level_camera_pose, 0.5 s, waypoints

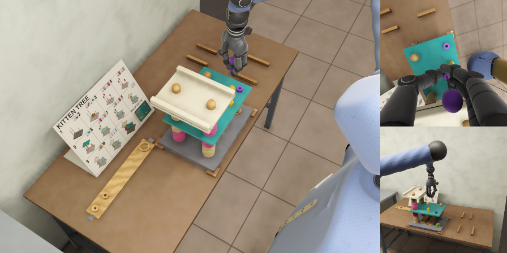R 148 1135 1050, -1 100 -1, 62 0 -78, 0, tips 0 -11 175, 15 0 174, -15 15 179. Base. Camera 1501, -1 83 56, 100 1 0
R537784513499600499562500422000t500500500i500500500m500500500 B500500500

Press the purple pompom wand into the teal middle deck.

R548807520499600500562500422000t500522488i500490495m500476489
